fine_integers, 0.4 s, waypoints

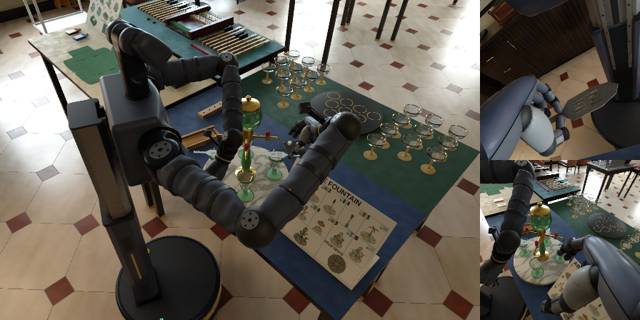R 430 -281 522, -42 27 -87, 54 84 0, 80, tips 15 -1 125, 24 94 125, 6 94 125, -10 41 66, -22 39 59. L 214 -106 220, -4 7 -100, 88 48 0, 0, tips 17 -35 106, 19 -54 108, 6 -44 67, -10 -41 60, -21 -40 54. Base. Camera -10 -922 1193, 28 66 -70, 93 -38 2
42968,-28142,52176,-7427,-25248,-1995,8003,1517,-78,12463,2382,9438,12549,598,9413,12543,-988,4072,6570,-2162,3881,5949,21373,-10617,22026,-15625,-26433,-667,0,1729,-3465,10612,1869,-5445,10827,628,-4394,6729,-1038,-4146,5954,-2134,-4035,5404,0,0,0

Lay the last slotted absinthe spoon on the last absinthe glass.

42773,-28163,52182,-7390,-25201,-2046,8054,1437,-121,12461,2379,9453,12547,594,9427,12543,-989,4077,6533,-2142,3883,5952,21313,-10687,22038,-15625,-26433,-689,0,1819,-3741,10434,1972,-5029,10620,623,-4406,6757,-1050,-4139,5939,-2081,-4041,5423,6871,-701,-2116
